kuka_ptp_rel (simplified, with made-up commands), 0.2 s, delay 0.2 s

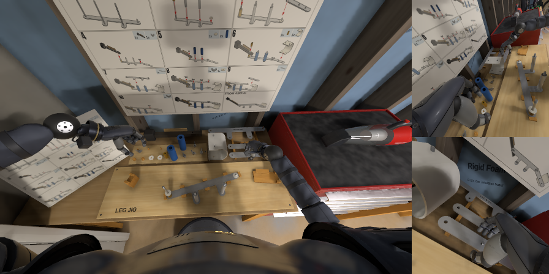R joints 2 29 -16 97 20 -52 21, 508 -268 22, 3 8 -100, 100 0 3, 45, tips 15 17 124, 21 77 126, 4 77 126, -12 77 122, -27 79 109. L joints 68 81 -82 117 106 -44 -16, 424 259 250, -16 -21 -97, -71 70 -3, 27, tips 15 -18 125, 15 -76 126, 7 -44 74, -10 -40 66, -21 -39 60. Torso joints 850. Base. Camera 124 -3 721, 59 -3 -80, -4 -100 0

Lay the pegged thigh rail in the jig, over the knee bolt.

R: PTP_REL {A1 0.04, A2 -0.01, A3 -0.02, A4 -0.05, A5 0.01, A6 0.00, A7 -0.01}
R: GRIP(44.9)
L: PTP_REL {A1 0.00, A2 -0.04, A3 0.00, A4 -0.06, A5 0.02, A6 -0.02, A7 -0.02}
L: GRIP(27.0)
